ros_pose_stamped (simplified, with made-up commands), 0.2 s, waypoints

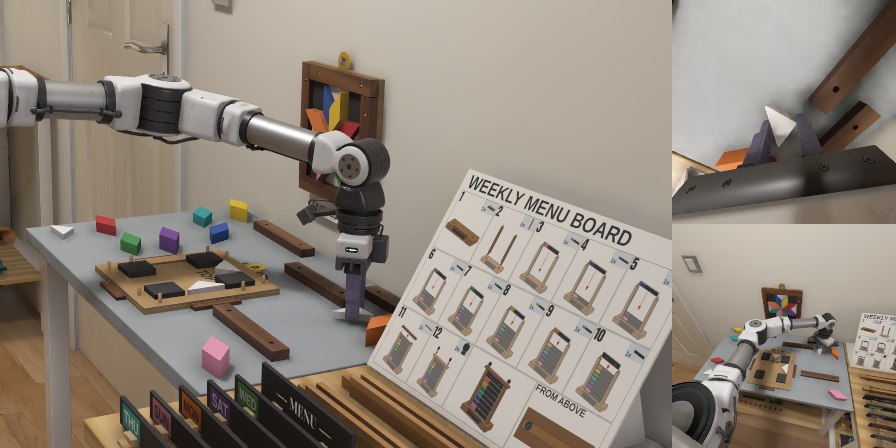R 839 -167 20, 0 1 -100, 48 88 0, 32. Base. Camera 294 -1666 598, 31 91 -27, 95 -31 4
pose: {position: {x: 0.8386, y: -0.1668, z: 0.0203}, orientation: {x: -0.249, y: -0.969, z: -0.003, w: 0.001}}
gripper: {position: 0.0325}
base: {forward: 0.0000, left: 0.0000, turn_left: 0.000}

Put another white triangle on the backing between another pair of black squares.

pose: {position: {x: 0.8289, y: -0.1591, z: 0.0453}, orientation: {x: -0.261, y: -0.965, z: -0.003, w: 0.001}}
gripper: {position: 0.0255}
